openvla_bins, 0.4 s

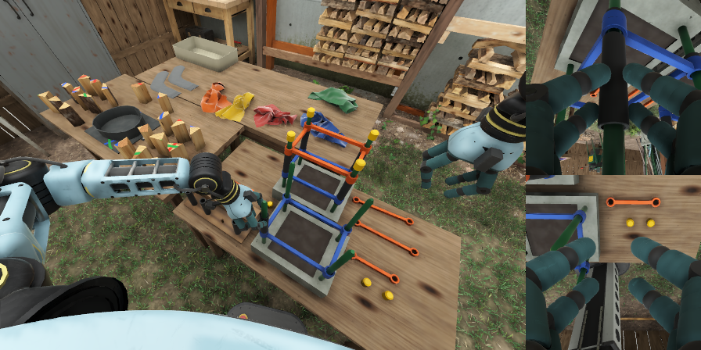R 361 13 410, 0 61 80, 85 42 -32, 25, tips 19 -21 131, 19 21 131, -19 21 131, -19 -20 131. L -14 121 567, 47 56 68, 5 -79 61, 8, tips 18 14 129, 19 -10 128, -19 -18 131, -19 19 131. Base. Camera 798, 0 -60 -80

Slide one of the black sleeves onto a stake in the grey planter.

128 128 128 128 128 128 57 128 128 128 128 128 128 128 128 128 128 128 128 128 130 130 128 128 128 0 128 120 125 128 139 123 128 140 123 128 115 123 128 128 128
